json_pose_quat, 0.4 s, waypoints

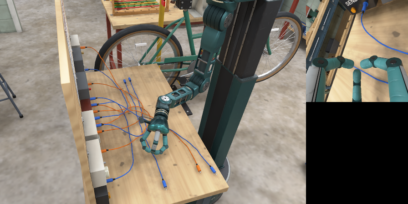R 502 286 85, 52 63 -58, -22 -56 -80, 16, tips 0 -16 137, 15 8 136, -14 8 137. Base. Camera 796 858 938, -33 -67 -66, -91 41 5
{"arm": {"position": [0.502, 0.286, 0.085], "rotation": [0.414, -0.861, 0.223, -0.195], "gripper": 0.016, "thumb": [0.000, -0.016, 0.137], "index": [0.015, 0.008, 0.136], "middle": [-0.014, 0.008, 0.137]}, "base": [0.000, 0.000, 0.000]}

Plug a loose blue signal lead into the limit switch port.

{"arm": {"position": [0.480, 0.333, 0.053], "rotation": [0.316, -0.945, 0.074, -0.050], "thumb": [0.000, -0.017, 0.136], "index": [0.014, 0.009, 0.136]}}
